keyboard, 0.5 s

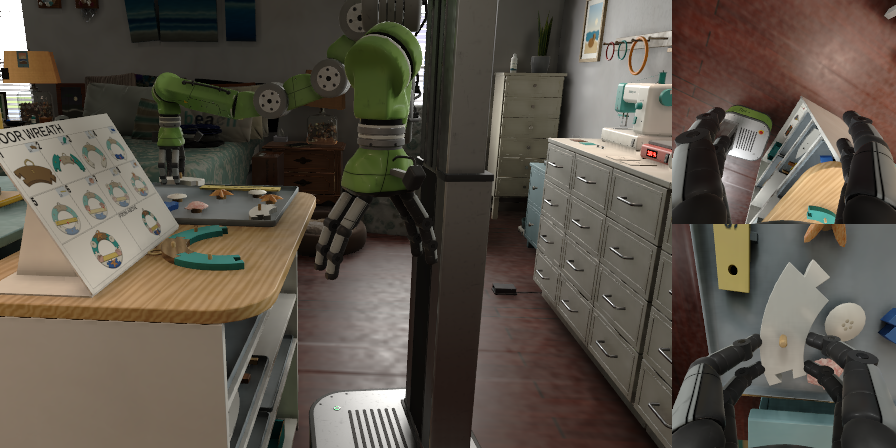R -476 302 1601, -1 100 0, 8 0 -100, 46, tips 18 -30 146, 18 31 146, -18 30 146, -18 -30 146. L 58 238 700, 0 100 0, -91 0 -42, 126, tips 18 74 147, 18 -74 147, -18 -74 147, -18 74 147. Base. Camera 359, 0 26 96, 100 -1 0

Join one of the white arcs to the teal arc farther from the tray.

R> d72 r17 s100 e23 x15
